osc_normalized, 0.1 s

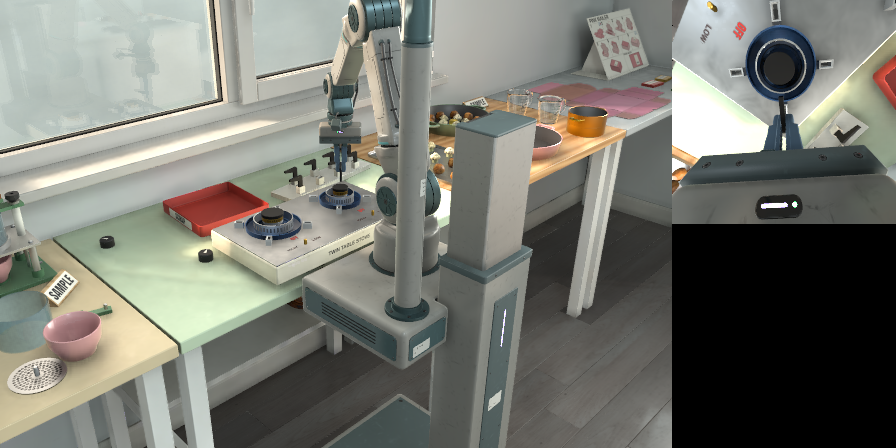R 434 -156 130, -1 1 -100, 71 70 0, 5. Base. Camera -801 1013 795, 66 -61 -44, -69 -73 -1

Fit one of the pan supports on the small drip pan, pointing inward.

[-0.003, 0.001, -0.008, 0.000, 0.000, 0.000, 1.00, 0.000, 0.000, 0.000]
